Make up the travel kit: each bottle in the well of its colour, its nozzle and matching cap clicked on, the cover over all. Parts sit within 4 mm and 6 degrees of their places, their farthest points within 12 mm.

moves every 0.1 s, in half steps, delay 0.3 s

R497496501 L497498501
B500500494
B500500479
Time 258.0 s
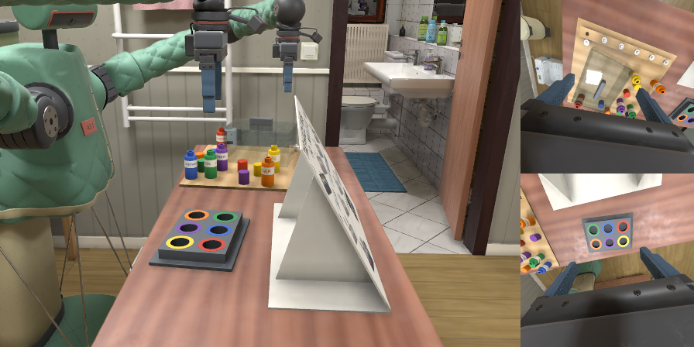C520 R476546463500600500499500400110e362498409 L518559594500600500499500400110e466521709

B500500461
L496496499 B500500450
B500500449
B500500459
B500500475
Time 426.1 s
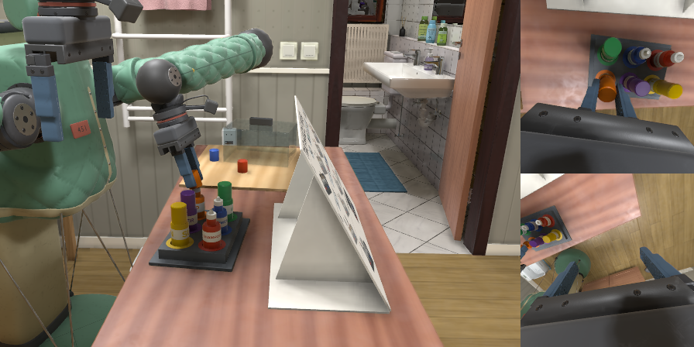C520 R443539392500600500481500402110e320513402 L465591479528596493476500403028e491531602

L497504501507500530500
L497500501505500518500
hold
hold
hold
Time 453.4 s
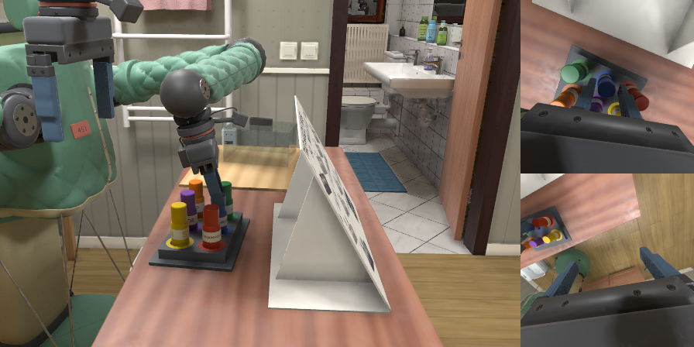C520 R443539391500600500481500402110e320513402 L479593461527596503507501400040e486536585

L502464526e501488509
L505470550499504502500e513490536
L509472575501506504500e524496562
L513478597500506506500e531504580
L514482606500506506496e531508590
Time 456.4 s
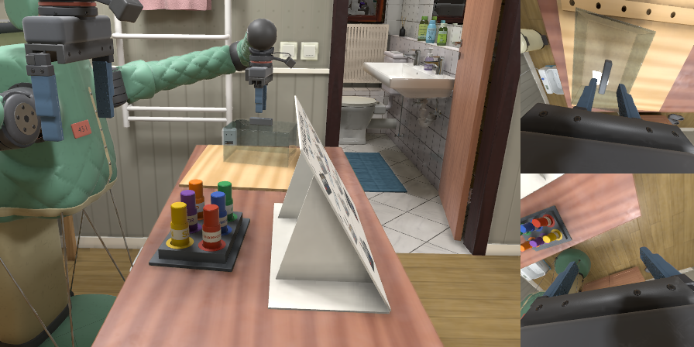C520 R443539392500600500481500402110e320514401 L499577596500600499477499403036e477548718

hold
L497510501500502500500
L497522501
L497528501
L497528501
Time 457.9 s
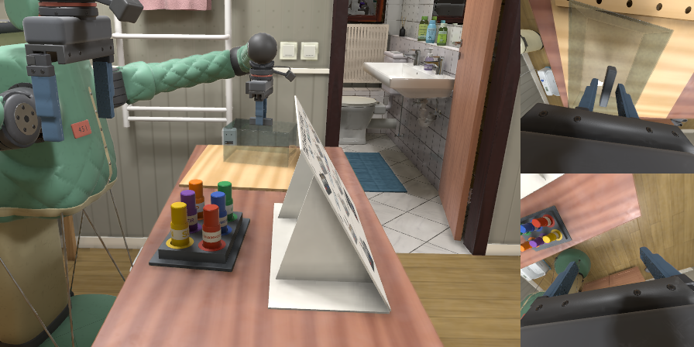C520 R443539392500600500481500402110e320514401 L499586596500600500476500403021e477553719

L497494501
L496482499
L494464494500504500500
L482450473500512500500e519474468
L470446450500518500500e530468447
L461446426501524498500e539462425
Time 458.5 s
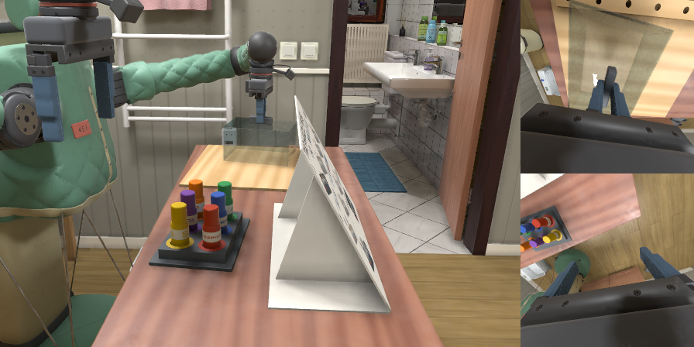C520 R443539392500600500481500402110e320514401 L499584596500600500476500403013e477552718

L457454414501528498500
L454462409500530500500
L455466405499532502500
L458472404499532502500
L460474405498532499500e535482394
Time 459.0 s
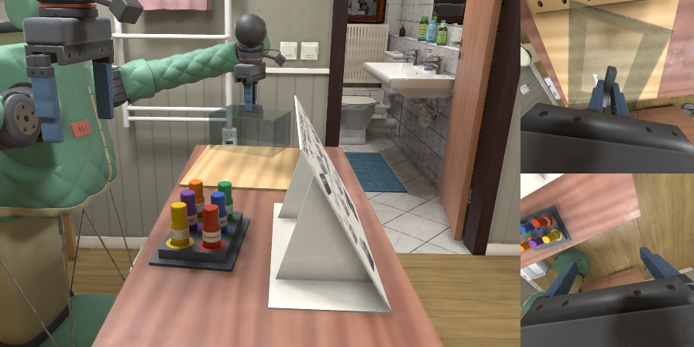C520 R443539391500600500481500402110e320514401 L490572579500600501457501410013e485544704

L462476403498532499500e529480392
L463474400498534499500e527482385
L467476401500532500500e515462389
L470476398500532500500e506446392
L472474398498532499500e504460392
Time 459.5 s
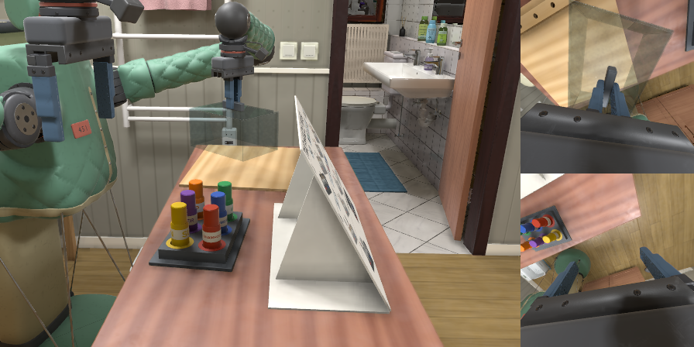C520 R443539392500600500481500402110e320513401 L480566552500600500432500426013e494537677

L476474400498532499500e504480390
L480476399498532499500
L484474396498532499500
L486474396498532499500
L486474394500532500500
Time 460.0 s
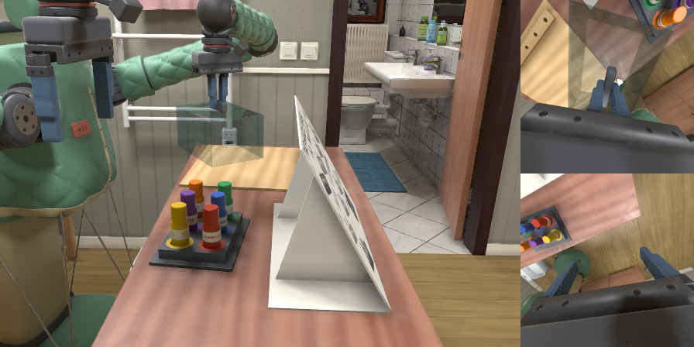C520 R443539391500600500481500402110e320513401 L472560525499600501413500450013e496527650

L489476398500532500500e484496383
L492476396498532499500e478494388
L494478395498532499500e473494390
L499482394498532499500e461470395
L502490398499532497500e458472398
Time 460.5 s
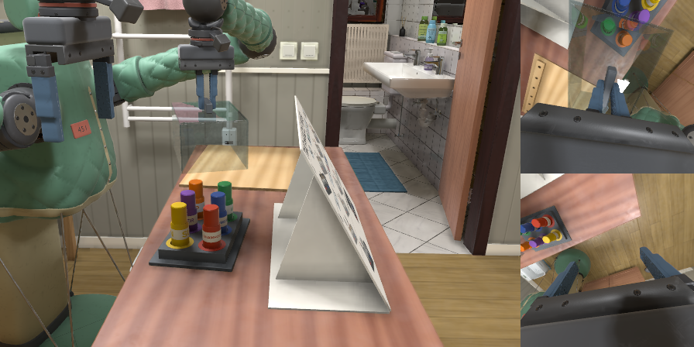C520 R443539391500600500481500402110e320513401 L469554496499600501403499477013e493525620

L505496401499530497500e460496396
L503514419498526499500e471520408
L506524443498518499500
L505526472498510499500
L501524492
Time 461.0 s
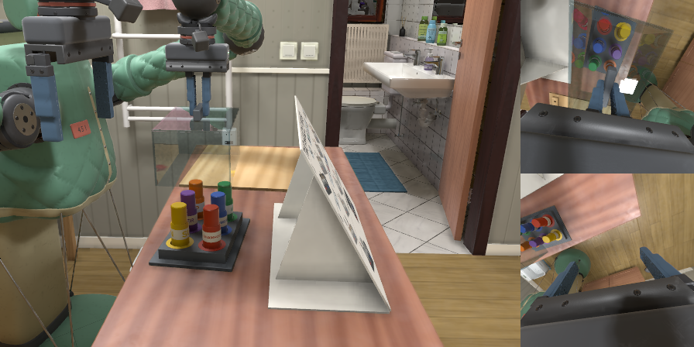C520 R443539391500600500481500402110e320513401 L469553469500600501400500506013e484520594

L499512502
hold
hold
hold
L499510502502500501500
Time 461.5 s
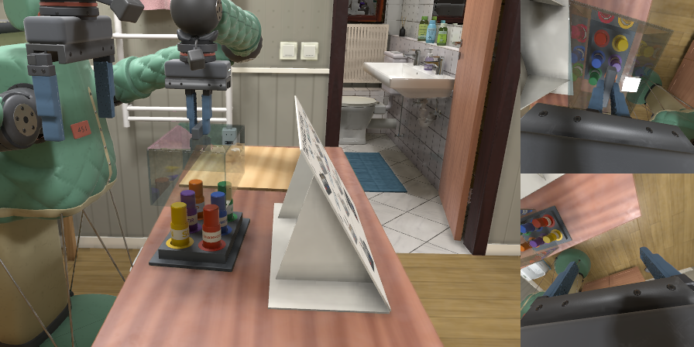C520 R443539392500600500481500402110e320513402 L470559463500600500401500513013e483524587

L502526501
L502546501
L499558502e508538488
L497564503e508536490
L499558504e506536487
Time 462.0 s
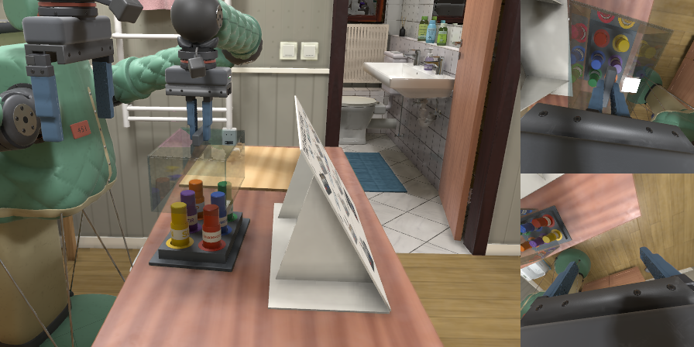C520 R443539391500600500481500402110e320513402 L471563462500600501401500513013e483526587

L497548503e504534487
L497534503e502528486
L499524504e501522490
L499518504e500520487
L497516501e497518482
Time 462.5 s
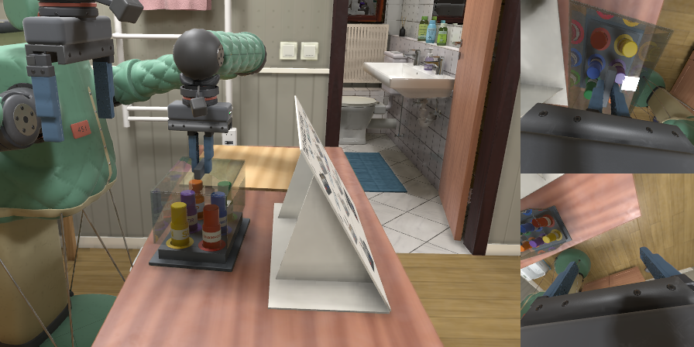C520 R443539392500600500481500402110e320513402 L471579462500600501401499513013e486534587

L497516501e499520485
L497516501e498518487
L499512504
L499506504
hold
